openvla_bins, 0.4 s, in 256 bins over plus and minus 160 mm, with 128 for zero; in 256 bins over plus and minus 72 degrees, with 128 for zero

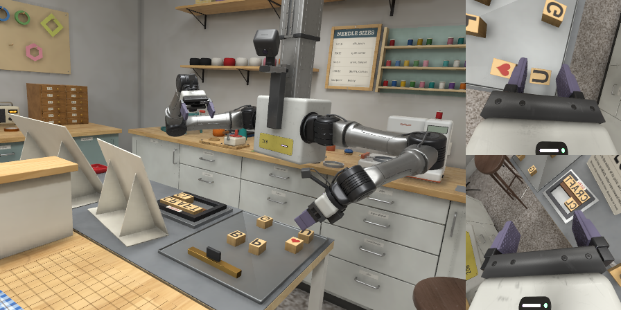R -126 -156 1215, 34 78 -53, -90 11 -42, 94. L 203 179 899, -62 61 49, 53 -14 84, 53. Base. Camera 409, 6 -98 -20

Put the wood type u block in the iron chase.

128 128 128 128 128 128 255 128 130 128 128 128 128 143 128 128 128
